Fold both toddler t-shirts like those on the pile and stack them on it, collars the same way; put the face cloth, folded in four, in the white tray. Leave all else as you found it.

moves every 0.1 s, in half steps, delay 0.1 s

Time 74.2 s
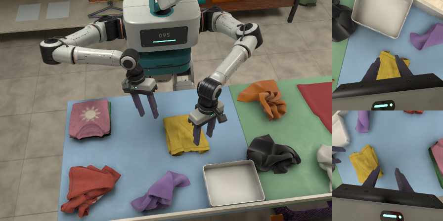C553 R482760435522594474411530535051e393700467 L533761406500600490419494442051e577692476

R527506509490474508500 L448506504502530489500
R529508509491474510500 L448508504502530489500
R531510510491472510496 L448508504502530489495
R531510508490472508500 L448510504502530489500
R530510506488472509500 L448512504502530489500
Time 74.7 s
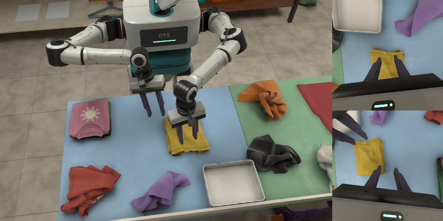C553 R490763438521593471403524507047e400699463 L519763407509599492405506468046e562694472

R530512506490474508500 L452514503502528489500
R530518506492478507500 L458518502503524490500
R528532501495486504500e528502488 L465532502502514493500
R525544499498496501497 L471544502500504494500
R521544499 L479544501
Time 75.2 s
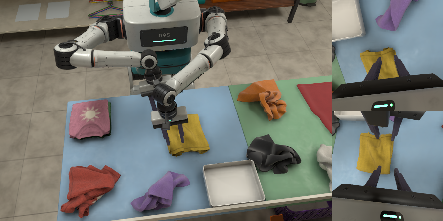C553 R498769439521593468402518487047e408699459 L507769408516598492402515488046e547698470

R515536499 L485534499499500498500
R508518499 L494520500
hold
L500500500
R500500500
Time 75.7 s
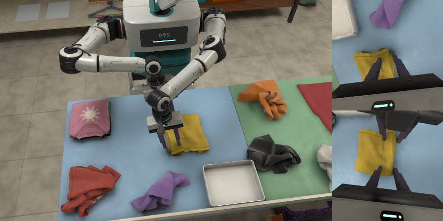C553 R500775439521592468402518488044e412702457 L504775408518598492402517488046e543703469

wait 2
R497506499 L500506500
R497510497 L502514499
R497512497 L503518501
R497512499 L503514501
L502508499
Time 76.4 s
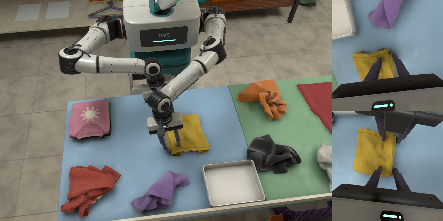C553 R500777438521592468402518488044e411704457 L505778409518598492402517488046e544704469

hold
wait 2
R499500498
R499502498 L500502500
hold
R502504499 L502504499
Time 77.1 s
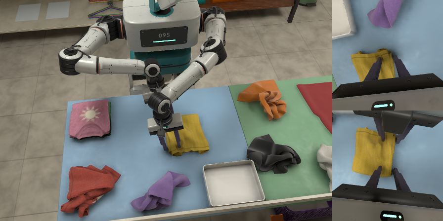C553 R500778438521592468402518488044e411704457 L505779408518598492402517488046e544704469

R502506499 L502504499
R501506497
R501504497 L500504500
R502504499
L500504500
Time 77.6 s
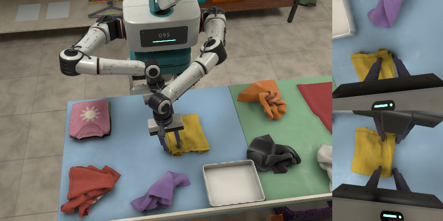C553 R500779438521592468402518488044e411705457 L505779408518598491402517488046e544704468

R499504498
L502506499
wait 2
R504504499499500498494 L504506501501500497493
R508504499501500496500 L509506501500500494500
R511504500502498493486 L513506502501500491485
